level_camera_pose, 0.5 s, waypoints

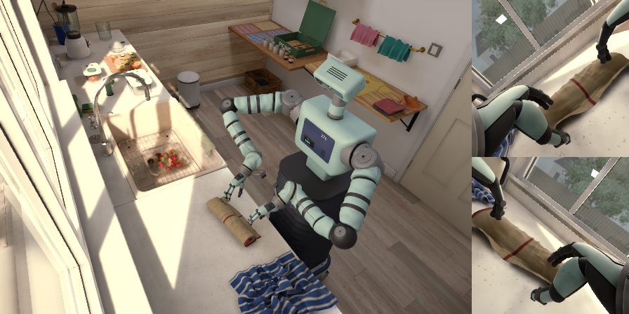R 53 1105 945, -12 94 -33, -75 -30 -58, 55, tips 13 6 104, 17 74 106, 3 74 106. L 148 1104 820, -35 94 -3, 76 30 58, 56, tips 13 -5 105, 18 -74 106, 3 -74 105. Base. Camera 2063, 4 67 74, 100 -6 0
R513776486488594467425470442055t500500500i500500500m500500500 L537776455465594497576530558056t500500500i500500500m500500500 B500500500

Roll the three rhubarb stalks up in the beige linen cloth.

R508769482507598482421494439070t500492500i500507500m500507500 L532769451484598512579506561070t500506500i500494500m500494500
